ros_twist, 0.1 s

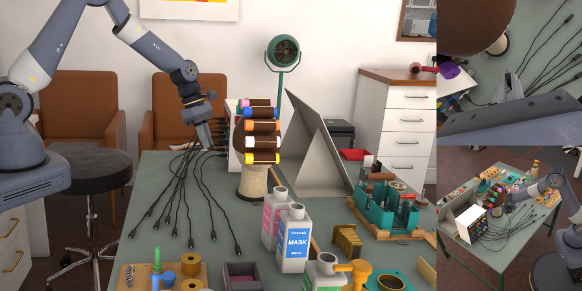R 487 -322 150, 7 -38 -92, -98 -20 1, 12. Base. Camera -439 -1042 545, 76 56 -32, 60 -80 4

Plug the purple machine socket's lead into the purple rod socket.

twist: {linear: {x: 0.151, y: 0.080, z: 0.063}, angular: {x: -0.01, y: -0.03, z: 0.68}}
gripper: {position: 0.000}
cmd_vel: {linear: {x: 0.000, y: 0.000}, angular: {z: 0.00}}
